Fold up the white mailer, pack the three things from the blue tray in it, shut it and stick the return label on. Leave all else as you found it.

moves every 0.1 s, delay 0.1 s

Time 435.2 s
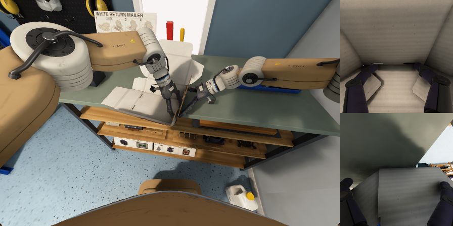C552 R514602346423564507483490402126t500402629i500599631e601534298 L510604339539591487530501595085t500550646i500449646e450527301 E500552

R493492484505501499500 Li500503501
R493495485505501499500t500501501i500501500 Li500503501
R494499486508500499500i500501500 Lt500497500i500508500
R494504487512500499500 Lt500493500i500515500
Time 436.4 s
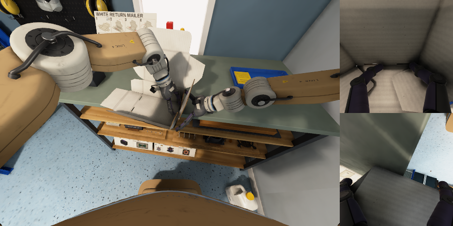C552 R512606338429562533483531406126t500401629i500598632e607535295 L510605339539591488529500596062t500539646i500461647e450528301 E500552

Rt500503502i500501499 Lt500509500i500494500
R495501493498501500500
R493503489496503500500 Li500496500
R489503491496508500500t500503502i500501499
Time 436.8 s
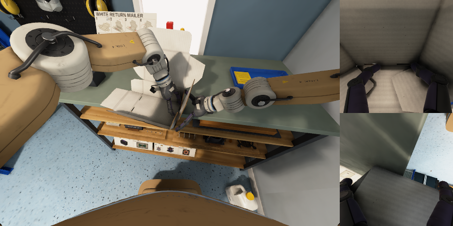C552 R512606337429563533482529406126t500401629i500599631e607535295 L510605339539591488529501596071t500542646i500454647e450528301 E500552

R486501495499512500500
R489499497500508500500e488498507 Li500499500
Re493496504
hold
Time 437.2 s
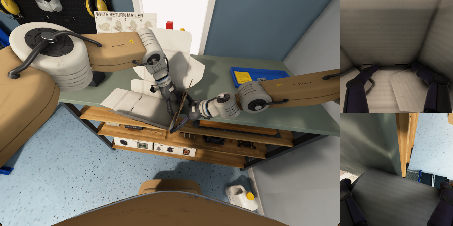C552 R509607336434563540470526408126t500400628i500600630e604535297 L510604339539591488530501595075t500543646i500452646e449527301 E500552

hold
R495494497498501501500i500499501
R494489495495502503500
R494486496493501505500i500498501
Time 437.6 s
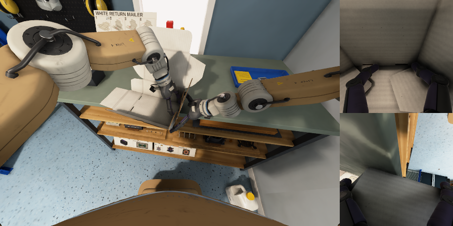C552 R509606335433563539469524408126t500400628i500601630e603534297 L510604339538591487530501595075t500543646i500451646e450527301 E500552

R495485497492500505500t500504504i500497502
R494484498492500505500
R494484500493500505500
R498483503493499505500
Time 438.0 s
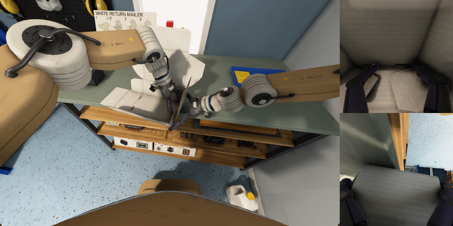C552 R508602334429563532468511406126t500400628i500600630e605532296 L510603339539591487530501595075t500544646i500452646e450527301 E500552

R501483506494498505500t500505503
R501487505497499503500
hold
Ri500498502
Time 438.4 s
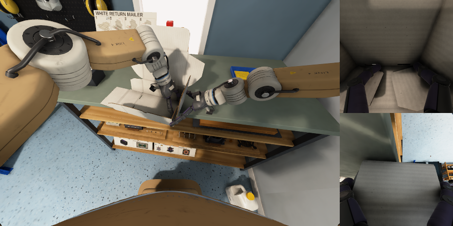C552 R509598335424561525469501405126t500403630i500600630e608532295 L510603339539591488529501596075t500548646i500457646e450527301 E500552

Rt500501500
Rt500500499i500497502 L500501496t500501500
R496495500500500500500t500499500 L500497494i500495501
R494495499t500499500 L499493492t500499500i500496501
R495496500500500500500t500499500i500496502 L497495490500502499500t500498501i500496501
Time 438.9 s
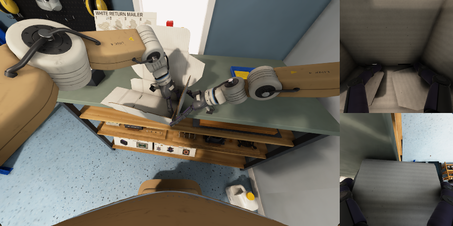C552 R508597335424560525470501405126t500403629i500601630e607531295 L510603339538591487529501596075t500549646i500458646e449526301 E500552

Ri500496503 L496498488500504499500t500497500
L497501491t500498500i500494500
Ri500497502 L498503495t500497500i500494500
Li500492500
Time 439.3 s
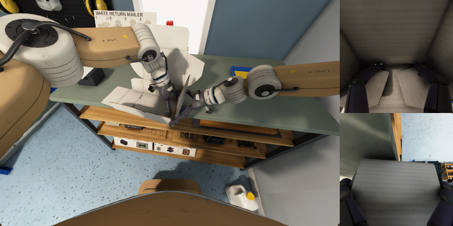C552 R508597335424560524470501405126t500400628i500600630e607531295 L509602336539591487533500595073t500548646i500459646e445525302 E500552

Lt500498500i500491500
Rt500502502 Li500490500
Li500490500
Rt500504503i500493505 Li500489500
R499496501t500512508i500479512 Li500489500
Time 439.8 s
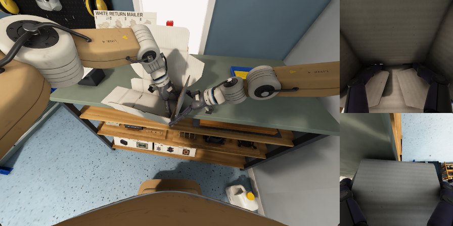C552 R507597335424560524470501405126t500401628i500599631e607531295 L509602336539591486533500594072t500546646i500458646e445525302 E500552

R501495500t500521512i500464518 Li500488500
R501495500t500523512i500458518 Li500488500
R501496501t500521510i500457516 Li500487500
R500496501t500517508i500458514
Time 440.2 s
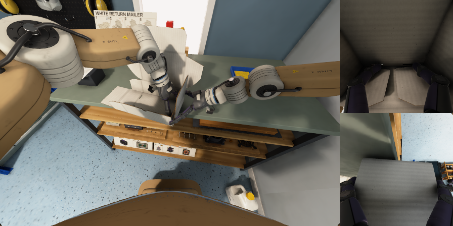C552 R508596334424560524470501405126t500414636i500591636e608531295 L508603336538591486533500594072t500546646i500457646e445525302 E500552

Rt500518508i500455512 Li500486500
Rt500518508 Lt500501500
Li500485500
Rt500518508 Lt500502500i500484500
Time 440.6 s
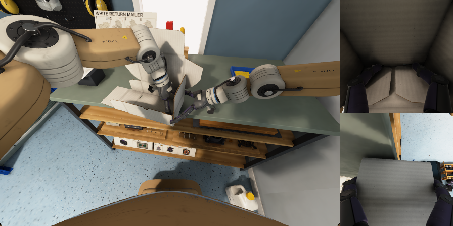C552 R509596334424560524471500404126t500416638i500586638e608531294 L508603336538591487533500594071t500545646i500457646e445525302 E500552

Lt500502500
Lt500503500i500483500
Li500482500
L500498496t500496500i500495501
R497498501 L498487496i500501500
R498498500500500500500i500457511 L494473497i500502500
R499500498 L490462498500500501500t500496499i500510499
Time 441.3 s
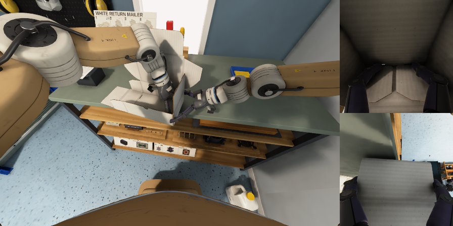C552 R509595335424560524470501405126t500416638i500584639e608530294 L508601336538591486533500594070t500543646i500456647e445524302 E500552

R499500498501499499500 L486458498501500503500t500485497i500526495
R501498505501496499500 L487455498t500476495i500536490
R502498512500493500500 L490454499t500503501i500494501
R503498515500492500500 L493454503499498500500t500512502
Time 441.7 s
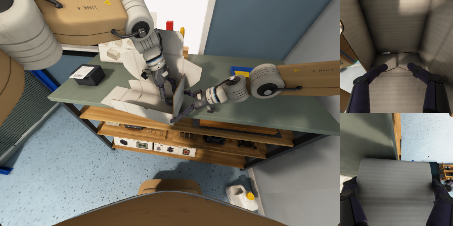C552 R509596335424561522473501404126t500415638i500583640e608531294 L504583336536592488533500594033t500528644i500479643e442512299 E500552

R504498515500492500500 L495455506499495499500i500476505
R503498515501492500500 L497457512499492497500
R502498514501493499500 L499462516499491497500
R501498509500496499500 L500466517499491497500
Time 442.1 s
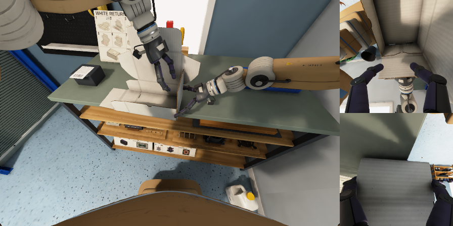C552 R511596342421560512486501401126t500415638i500583640e605531296 L502564340539591489526500596062t500540646i500461647e447504294 E500552

L500473513500492497500e510500499
L499486506500495498500e500499501
R499498498501500500500
hold
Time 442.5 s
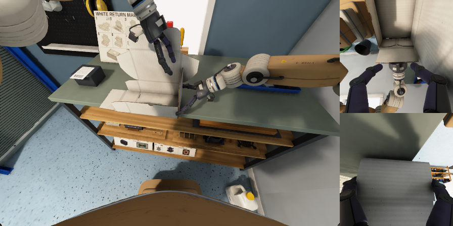C552 R511596345421561509490501401126t500415638i500583640e602532297 L502553346543590493516500599063t500540646i500460647e452503292 E500552

hold
hold
hold
R498499499 L498499498
hold
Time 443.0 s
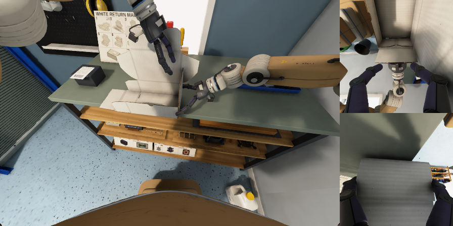C552 R511596345421560509490501401126t500415638i500583640e603532297 L502554346543590493515500599063t500540646i500460647e452503292 E500552

L498500498
hold
L498499497
hold
R499498497 L499499496 B501500500
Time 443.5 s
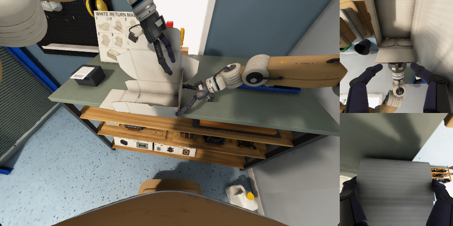C552 R511596345421560509490501401126t500415638i500583640e602532297 L502554347543590493515500599063t500540646i500460647e452503292 E500552

R501498495 L500499494 B503501501
R503498492 L502500491 B506502503
R504499489 L503500488 B509502504
R505499488500501500500 L504499487500501500500 B511502504
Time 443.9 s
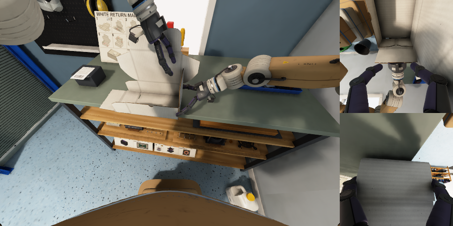C552 R512596343421560509489501401126t500415638i500583640e604531297 L503554345543590493515500599063t500540646i500460647e451502292 E500552

R506499486 L505498486 B513503504
R505498487 L505499485500501500500 B513503504
R504498488500500499500 L503499486 B511502504
R503498489 L502499489 B509502503
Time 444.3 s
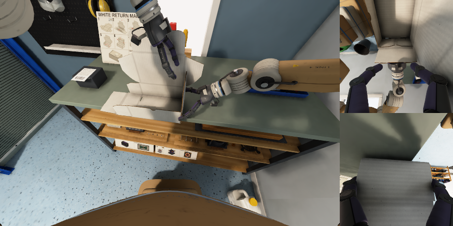C552 R514596338421560510488501401126t500415638i500583640e609531294 L506554340543590493516500599063t500540646i500460647e448499291 E500552

R502498492500501500500 L502499491 B507502502
R501499496 L500499494499501499500
R500499498t500518507i500459509
Re498496502 L499499497500500500500
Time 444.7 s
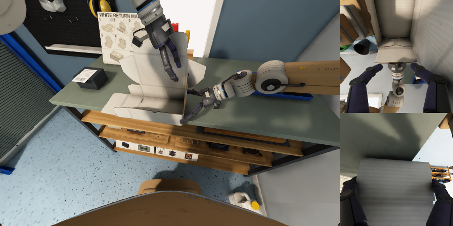C552 R516596335421561511487501401126t500415638i500583640e611531292 L507554337544590492517500599063t500540646i500460647e447499291 E500552

R499498499 Le504503501
hold
hold
hold
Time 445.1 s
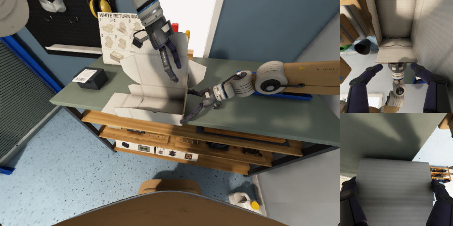C552 R516597335421560511487501401126t500414637i500581640e611531293 L507554337544590492517501598063t500540646i500460647e447499291 E500552

hold
R499499499500500500500 L509507498500500499500
R500500500499500501500 L521514498500500497500
R500500500498500501500 L532515495500500496500
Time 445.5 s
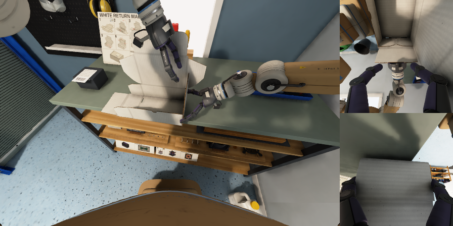C552 R516596335421560511487501401126t500414637i500581640e611531293 L509555337544589492517500598063t500540646i500460647e448500292 E500552

R500500500498500501500 L536514493500500495500
L525523493
L509531496
L490523500
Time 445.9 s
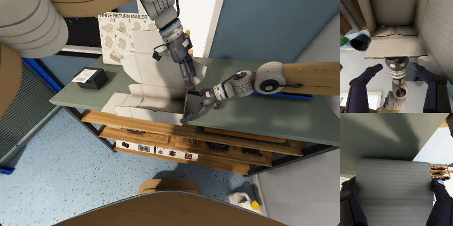C552 R516597335420559509487498401126t500414637i500581640e611532293 L522564335548587491518500598064t500540646i500460647e453507294 E500552

Ri500461509 L477511502
L471505503500500499500
L471506502
L472512502500500501500
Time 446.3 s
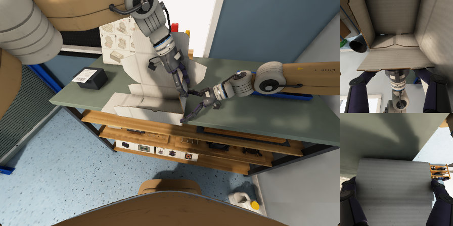C552 R516597335420559509488498401126t500414637i500581640e611532293 L515571337549587492517500598064t500540646i500460647e444511298 E500552

L473519503500500502500
L477528502501500504500
L483536501501500505500
L494539499501500505500
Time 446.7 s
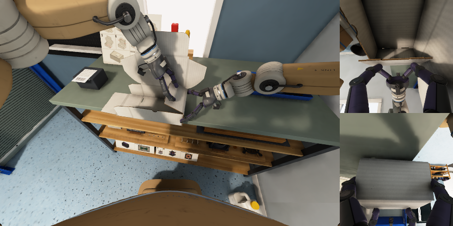C552 R516597335420559509488498401126t500414637i500581640e611532293 L505579339547588492517500598064t500540646i500460647e435514301 E500552

L505537497501500504500
L515529495
L521518494
L523507494
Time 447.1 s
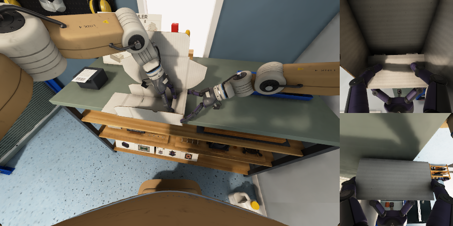C552 R516597335420559509488498401126t500414637i500581640e611532293 L506595338542590492518500598064t500540646i500460646e438522302 E500552

L522501494
Rt500521509i500463509 L520498495
Rt500524510i500462509 L519498494
hold
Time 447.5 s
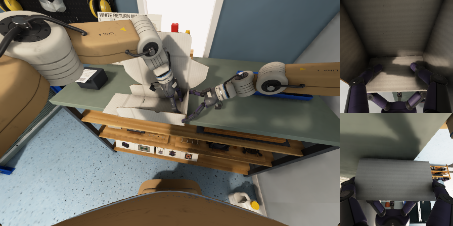C552 R518597335420560509487498401126t500413636i500581640e612532292 L513597337541591493517500599064t500540646i500460646e446524302 E500552

L506498496
L495492498500500499500
L488483500500500500500
L488466500501500502500t500500501
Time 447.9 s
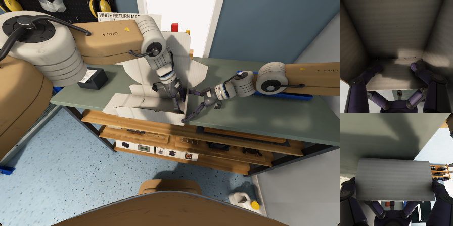C552 R517597335420559509487499401126t500414637i500581640e611532292 L515596337541591493517500598064t500541646i500460646e447523301 E500552

L494457499501500504500
L506473496
L514494495
L510508496t500500499
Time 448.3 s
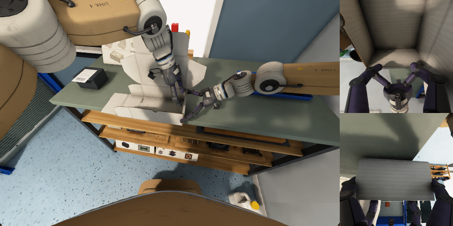C552 R516597335420559509487498401126t500414637i500581640e611532293 L513583337537593494517500598064t500541647i500460647e450514298 E500552

L503512498
L499510498
hold
L500508498
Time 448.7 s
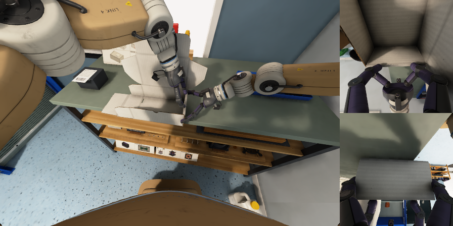C552 R516598335420560509488498401126t500413637i500581640e611532293 L516585337538592493518500598064t500541645i500459645e452516298 E500552

Lt500500501i500501502
hold
hold
L497494498
L491482500
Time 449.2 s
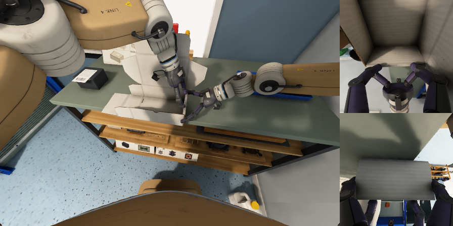C552 R516598336420559509488498401126t500413637i500581640e611532293 L516585337538592493518500598064t500541646i500460646e452516298 E500552

L476477503
L461479505
L453483506
L454486507i500500499
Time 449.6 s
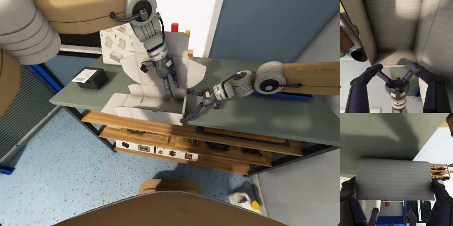C552 R516597335420559509487498401126t500414637i500581640e611532293 L504577339538592494517500598064t500541646i500460647e445511298 E500552

L460489506
L469491504500500501500
L482494501
hold
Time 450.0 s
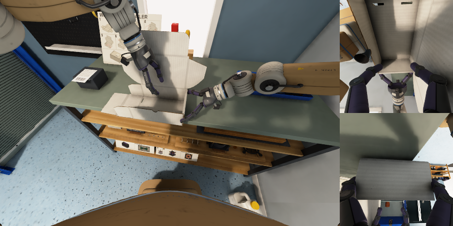C552 R516597335420559509487498401126t500414637i500581640e611532293 L489572342537593494517499599063t500541646i500461646e433507297 E500552

L498499498
hold
L497500498
L484500501500500499500
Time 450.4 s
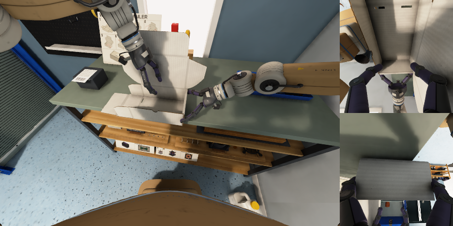C552 R516597335420559509487498401126t500414637i500581640e611532293 L488572342537593494517500598064t500541646i500460646e432506297 E500552

L469501504499500498500
Rt500523509i500461509 L458502507499500497500
L453503508500500496500
L451503508500500496500
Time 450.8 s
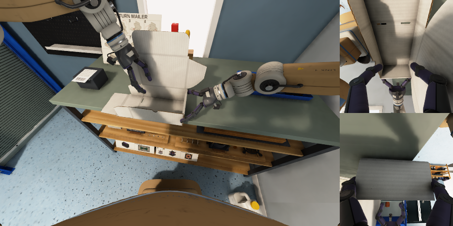C552 R516597335420559509487498401126t500414637i500581640e611532293 L475573345540591493517500598064t500541646i500460646e424507297 E500552

L451503508499500497500
L452504508499500497500
L455507508500500497500
L460518509499500497500
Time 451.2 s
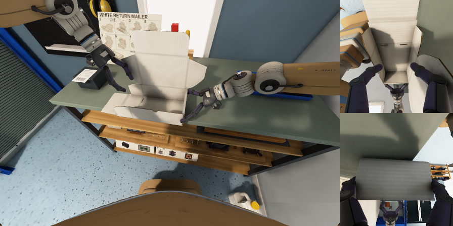C552 R516597335420559509487498401126t500414637i500581640e611532293 L453575349545589492517500599064t500541646i500460646e414509296 E500552

L468529511499500496500
L477537514500500495500
L487538517500500496500
L505531520
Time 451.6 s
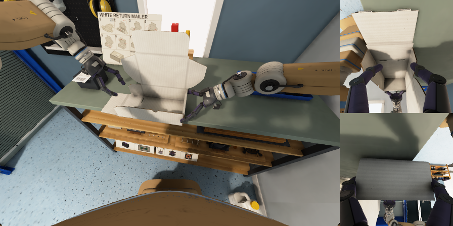C552 R516597335420559509487498401126t500414637i500581640e611532293 L441589356551585491517500598064t500541646i500460646e413518299 E500552

L523519518501499499500
L529510500e517513504
R500498498 L526506478
L520503463499499500500
